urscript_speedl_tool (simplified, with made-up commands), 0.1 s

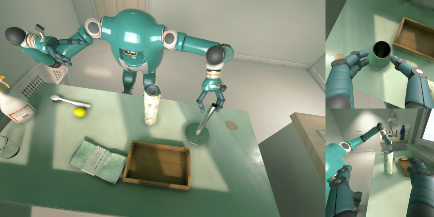R -347 404 590, 99 13 -9, -10 2 -100, 126, tips 0 -75 146, 12 74 147, -12 74 147. L 268 521 406, 12 86 -49, -97 0 -22, 49, tips 0 33 145, 12 -33 147, -12 -33 147. Camera 1511, 8 80 60, 100 -10 0

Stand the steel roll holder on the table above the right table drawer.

right: speedl(in_tool([0.000, 0.000, 0.000, 0.00, 0.00, 0.00]), a=5)
right: rq_move(0)
right: set_thumb([0.000, 0.000, 0.000])
right: set_index([0.000, 0.000, 0.000])
right: set_middle([0.000, 0.000, 0.000])
left: speedl(in_tool([0.028, 0.003, 0.019, 0.00, 0.00, 0.00]), a=5)
left: rq_move(185)
left: set_thumb([0.000, -0.080, -0.021])
left: set_index([0.000, 0.052, -0.017])
left: set_middle([0.000, 0.052, -0.017])
